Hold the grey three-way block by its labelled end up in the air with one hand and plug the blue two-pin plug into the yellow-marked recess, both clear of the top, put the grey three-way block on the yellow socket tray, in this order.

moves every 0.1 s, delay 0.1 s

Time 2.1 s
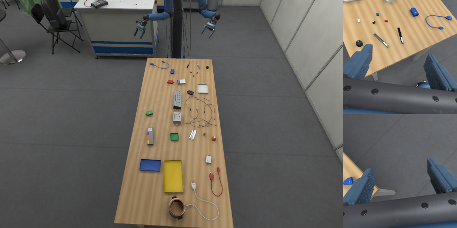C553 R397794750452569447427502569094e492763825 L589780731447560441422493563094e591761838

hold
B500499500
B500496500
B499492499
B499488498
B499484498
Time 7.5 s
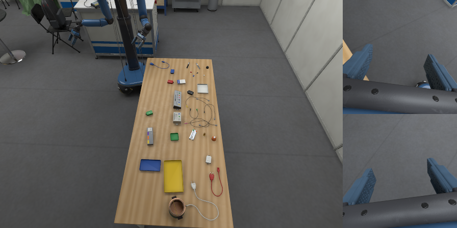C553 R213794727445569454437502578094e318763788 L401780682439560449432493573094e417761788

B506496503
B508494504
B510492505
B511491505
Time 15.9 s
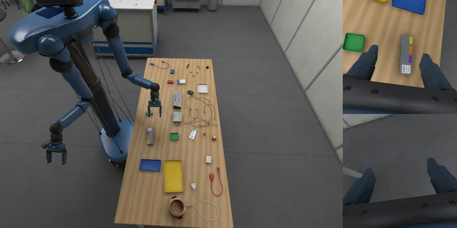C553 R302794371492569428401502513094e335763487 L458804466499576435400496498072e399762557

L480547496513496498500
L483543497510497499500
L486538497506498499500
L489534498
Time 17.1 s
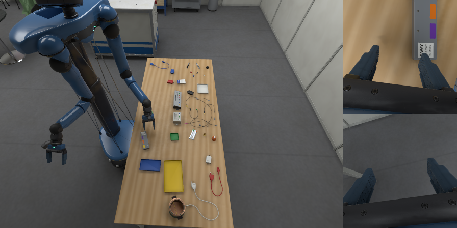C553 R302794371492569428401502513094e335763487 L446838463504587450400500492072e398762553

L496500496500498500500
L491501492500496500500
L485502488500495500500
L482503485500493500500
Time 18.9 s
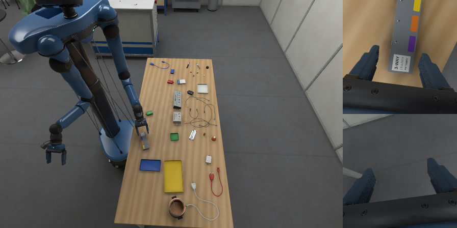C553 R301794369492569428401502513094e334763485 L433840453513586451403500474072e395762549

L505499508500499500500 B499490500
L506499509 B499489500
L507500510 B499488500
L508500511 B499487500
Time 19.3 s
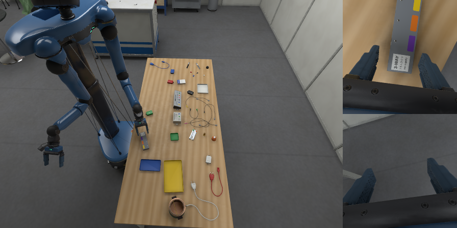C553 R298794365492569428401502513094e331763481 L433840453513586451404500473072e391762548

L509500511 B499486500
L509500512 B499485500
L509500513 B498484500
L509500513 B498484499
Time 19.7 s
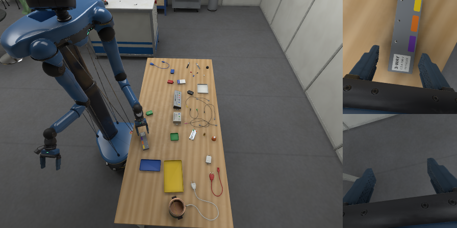C553 R295794361492569428401502513094e328763478 L433840453513586452404500474072e388762546

L509500513 B499484499
L509500513 B499484500
L510500512 B498485500
L510500512 B498485500
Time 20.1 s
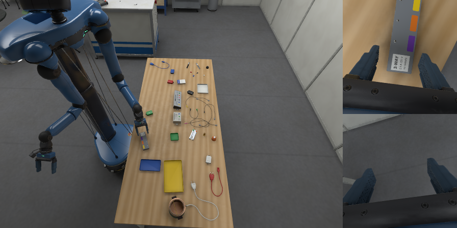C553 R290794355492569428401502513094e324763472 L433840453513586452404500474072e383763543

L508500512 B499486500
L507500511 B499486500
L507500510 B499488500
L507500509 B499489500
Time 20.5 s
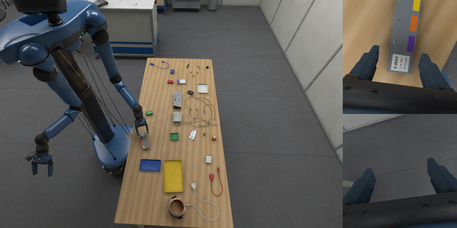C553 R286794350492569428401502513094e319763466 L433840452513586452404500474072e378763539

L507499508 B499490500
L505499507 B499492500
L504500506 B500494500
L503500504 B500495500
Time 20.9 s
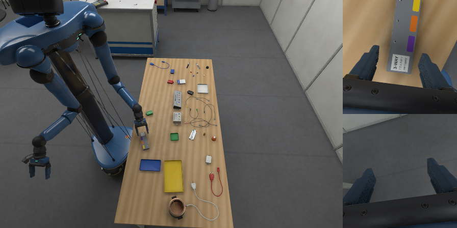C553 R283795347492569429401502513094e317763464 L433840452513586452404500474072e376763538

L502500502
hold
L500500501
hold
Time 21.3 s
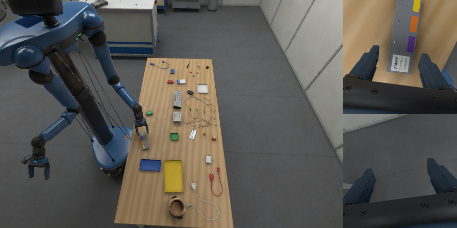C553 R283795346492569428401502513094e316763462 L433840452513586452404500474072e375763537

hold
hold
hold
L498503498500499500500
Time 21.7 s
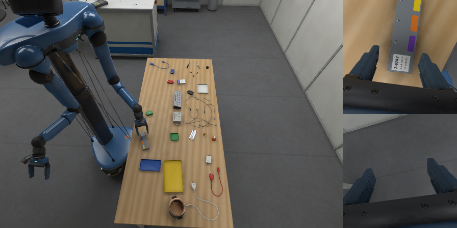C553 R283794346492569428401502513094e316763462 L433840453513586452404500474072e375763537

L496507496
L497511497500499500500
L499513499
L500513500
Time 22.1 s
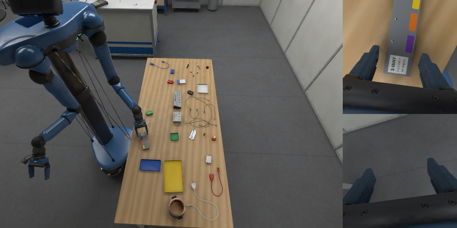C553 R283794346492569428401502513094e316763462 L432845451514587452404500472072e376763535

L500510500
L500505501
hold
L500500500
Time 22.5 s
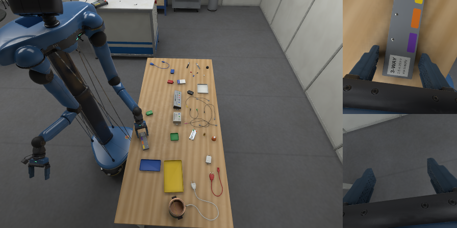C553 R283794346492569428401502513094e316763462 L432847452514587452404500472072e377763535

L500500500500500500460
L500500500500500500460
L500499500500500500460
L500499500500500500460
L500500500500500500460
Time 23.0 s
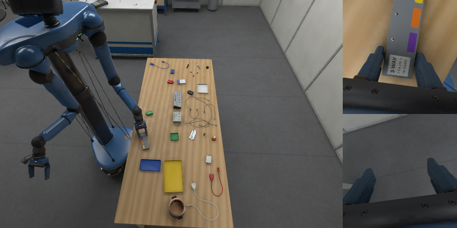C553 R283794346492569428401502513094e316763462 L432847452514587452404500472050e377763535

L500500500500500500490
R501500500500499500489 L500499500500500500490
R509502499501496501500 L500492500500500500490
R519504498502492502470 L500482500
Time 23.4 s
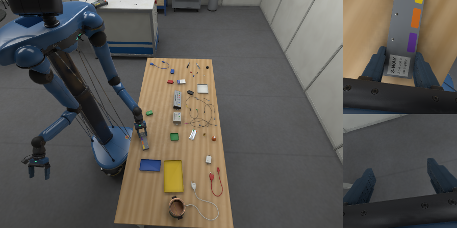C553 R285795346494570429401501510094e316763462 L432846451514587452404500472049e376763535

R530506497503488504500 L501472500500500499500
R537507497503484505460 L503465500
R540508497504482505462 L511461500499501498500
R540508496504482504471 L520460501498501497500
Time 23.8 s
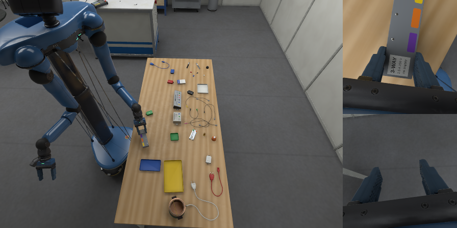C553 R300798345504573432401494488054e314763462 L434832452515586451404502473049e374763538

R540509497504483504500 L528460500497501496500
R540509498504483505500 L532461500497501495500
R540508500503482505500 L533461501497501494500
R540508502503482504500 L533461501497501494500
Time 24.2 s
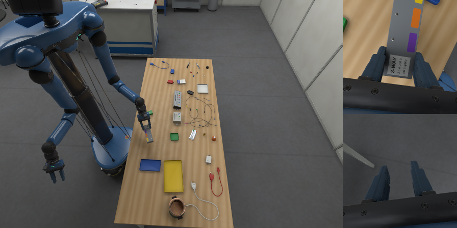C553 R317802343515578439408488462040e312763458 L447814452520583447404507474049e376763536

R539507504503482504500 L533461500497502494500
R538506506503482504500 L533461500497502494500
R538507509503483504500 L533461501496501494500
R538507510502483505500 L531462501496501495500
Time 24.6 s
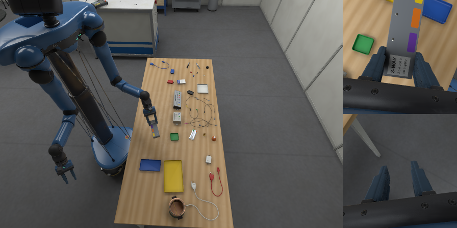C553 R335805345525582448423485439040e312763455 L462797452526578443404514476049e383762533

R538506512502482505500 L526469501498501496500
R537506512502482504500 L519477500498501496500
R536506513502482504500 L510488500
R535506514502482504500 L503496500
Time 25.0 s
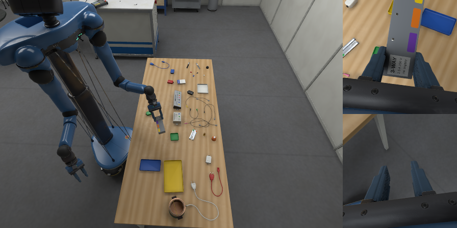C553 R351808350531585458443482420040e312763452 L471787452529575440404518477049e389760530

R534505516502482504500
R533505518502482504500
R533505520501482504500
R532505521501482504500
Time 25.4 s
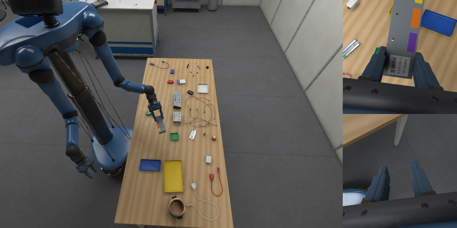C553 R366811358535589470469481407040e313763448 L471787452529575440405518477049e389760530

R530505523501482504500
R530504524501482504500
R529504525501482504500
R528504525501482504500
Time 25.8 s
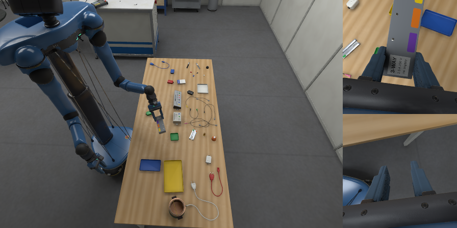C553 R380813368536591481496481402040e315763446 L471787452529575440405518477049e389760530

R527504526501482504500
R527504527501482504500
R525504528501482503500
R523503529501482503500
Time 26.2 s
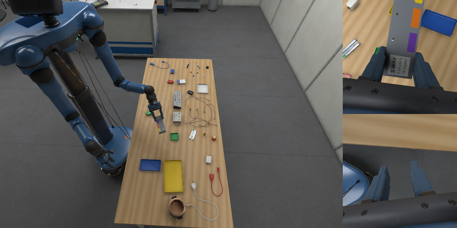C553 R392815380534594491524482405040e319763444 L471787452529575440405518477049e389760530

R521502531501482503500
R519502532500482503500
R518503532500483504500
R518503533501482504500
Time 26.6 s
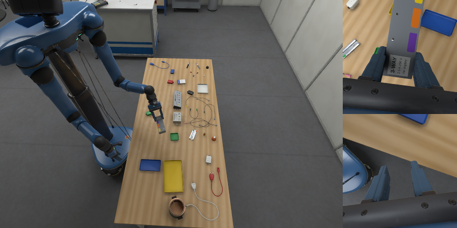C553 R401816393529596500550485415040e322762443 L471787452529575440405518477049e389760530

R518502533501482503500
R516501533501482503500
R514502534500482503500
R513502534500482503500
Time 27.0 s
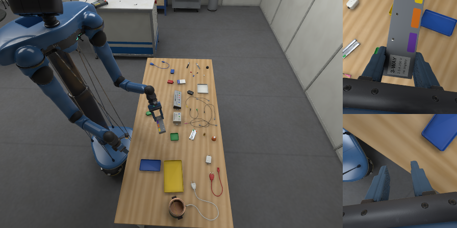C553 R409818408523597508572488432040e326762443 L471787452529575440405518477049e389760530

R511501535501482503500
R509500536501482503500
R507501536500482503500
R506501536500482503500
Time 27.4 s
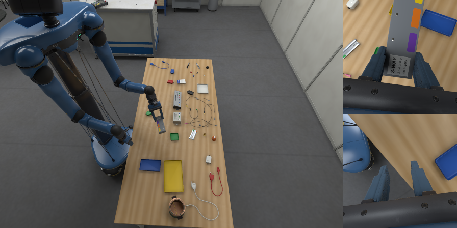C553 R413818423515598513589493454040e330761445 L471787452529575440405518477049e389760530

R505500536501482503500
R504500536501482503500
R504500536500482503500
R504500535500483503500
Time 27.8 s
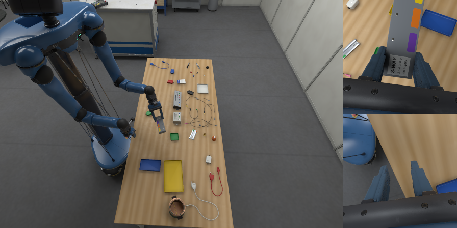C553 R415819437507598516597497477040e333761446 L471787452529575440405518477049e389760530

R504500529501485502500
R503500521501489502500
R501500511500494501500
R500500504
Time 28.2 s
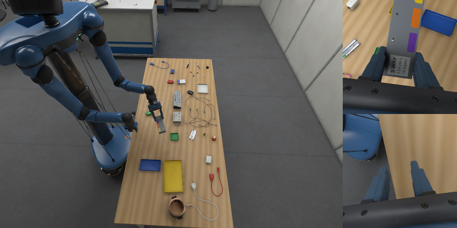C553 R417819449500598517600500497040e337760448 L471787452529575440405518477049e389760530

L499499500
hold
hold
hold
B500500502
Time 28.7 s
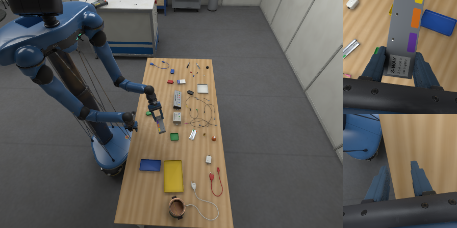C553 R417819449500599517600500498040e338760448 L471787452529575440405518477049e389760530

B500502509
B501504519
B501506530
B501507539
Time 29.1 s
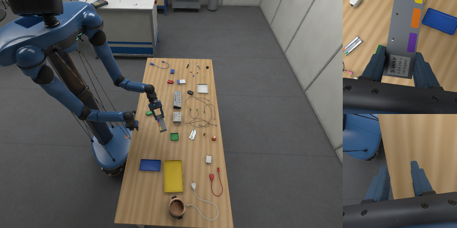C553 R420819453500598517600500502040e342760450 L473787458532575441406519473049e388760535

B501509548
B502510555
B502511562
B502512568
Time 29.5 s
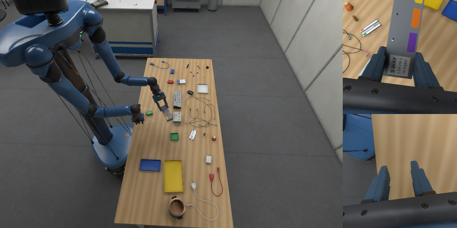C553 R429819469497598517599500515040e350760455 L481787481539575446410518461049e387760544

B502514574
B502514577
B502514578
B502515579
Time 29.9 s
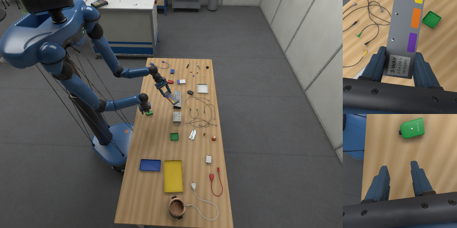C553 R439819502493598516592500539040e369760470 L487787526551575457422518440049e379760566

B502515578
B502514576
B502513573
B502512568
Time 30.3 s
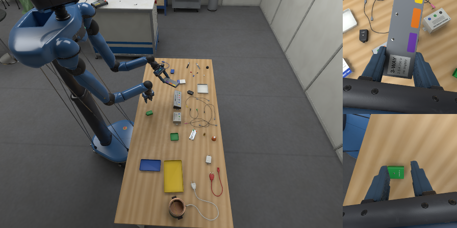C553 R441819534490599514580500559040e380760487 L482787569560575470439518423049e367760582

B501511562
B501510555
B502509547
B502507538
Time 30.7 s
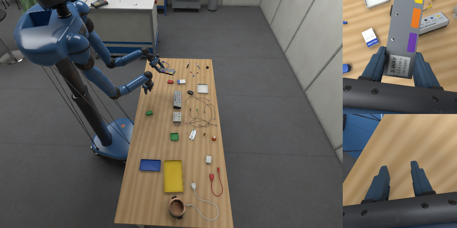C553 R438819556488599512570500572040e384760497 L472787598564575480452518414049e359760590

B501505529
B500503519
B500502509
B502503502
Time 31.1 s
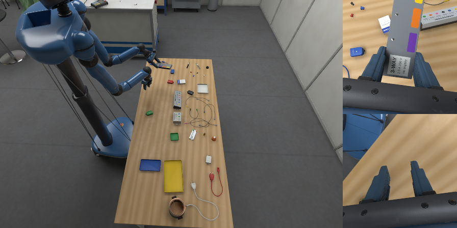C553 R435819569487599511563500578040e387760505 L465787613565575486461518410049e353760595

B506509501
B510517502
B514525504
B519532505
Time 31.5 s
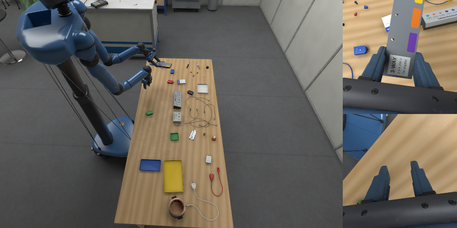C553 R435818574486598511562499579040e388760513 L465787618565575488461519410049e353760603

B523539507
B526544508
B528549508
B530552509
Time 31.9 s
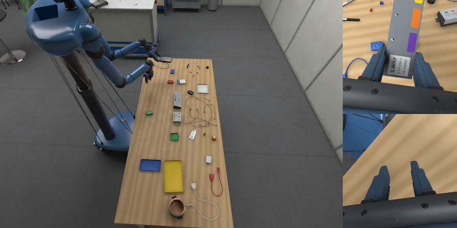C553 R437819595486598511560500580040e391760530 L466787640566575489463518409049e355760619

B532556510
B533558510
B534559510
B534559511
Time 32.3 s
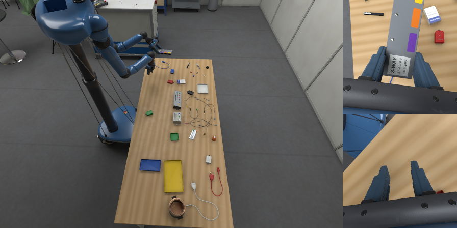C553 R440819629486598510558500582040e397760567 L468787675566575491466518408049e357760655

B534559511
B533557510
B531553509
B528549509
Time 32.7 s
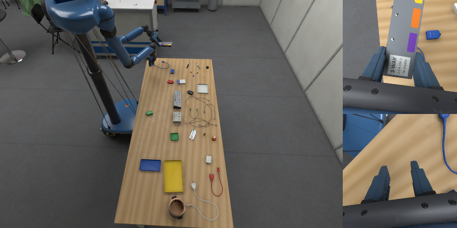C553 R442819662486599509555500583040e400760598 L468787709566575493469518407049e358760684

B526545508
B523539507
B519533506
B515526505
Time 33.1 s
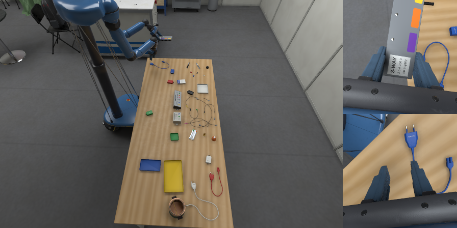C553 R442819684485599509553500585040e402760615 L467787732566575494471518406049e358760701

B511519503
B507511502
hold
hold
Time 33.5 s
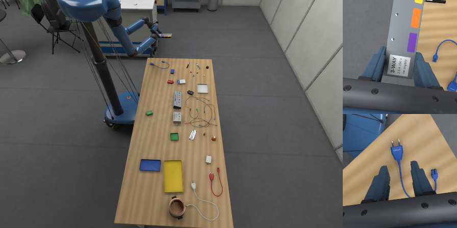C553 R442819696485599509552500585040e403760626 L466787744566575495472518406049e358760711

R500510494501501500500 B500500500
R501522492501502500500
R501529494500502500500
R501532497
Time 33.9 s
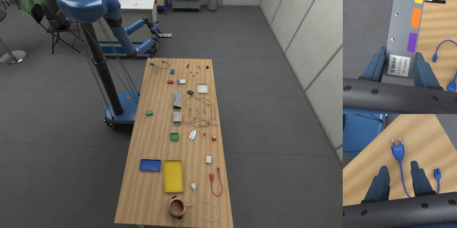C553 R442824693485598510554500584040e402760625 L467787742566575495472519406049e358760711

R501531497500501500500
R501528496
R500522497
R500516498
